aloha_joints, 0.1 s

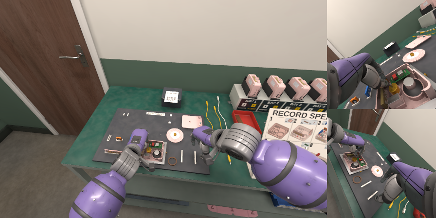R joints 38 45 -51 124 29 -70 35, 389 -100 135, 0 0 -100, 89 45 0, 25, tips 15 19 124, 15 75 126, 7 43 74, -10 40 66. L joints 6 13 -21 103 -22 -36 37, 465 120 49, 44 -2 -90, -90 3 -44, 0, tips 20 -31 126, 20 -46 120, 6 -44 74, -10 -40 66. Torso joints 525. Base. Head 5 45. Camera 103 7 623, 71 6 -70, 8 -100 0
[0.106, 0.226, -0.372, 1.792, -0.389, -0.634, 0.653, 0.00, 0.020, -0.031, 0.126, 0.020, -0.046, 0.120, 0.006, -0.044, 0.074, -0.010, -0.040, 0.066, 0.656, 0.788, -0.886, 2.171, 0.502, -1.214, 0.616, 0.26, 0.015, 0.019, 0.124, 0.015, 0.075, 0.126, 0.007, 0.043, 0.074, -0.010, 0.040, 0.066, 0.525, 0.000, 0.000, 0.000, 0.080, 0.781]

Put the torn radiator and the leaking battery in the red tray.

[0.103, 0.227, -0.372, 1.800, -0.389, -0.639, 0.651, 0.00, 0.020, -0.038, 0.124, 0.020, -0.044, 0.119, 0.006, -0.044, 0.074, -0.010, -0.040, 0.066, 0.656, 0.788, -0.886, 2.171, 0.502, -1.214, 0.616, 0.26, 0.015, 0.018, 0.124, 0.015, 0.074, 0.126, 0.006, 0.043, 0.074, -0.010, 0.040, 0.066, 0.525, 0.000, 0.000, 0.000, 0.080, 0.781]
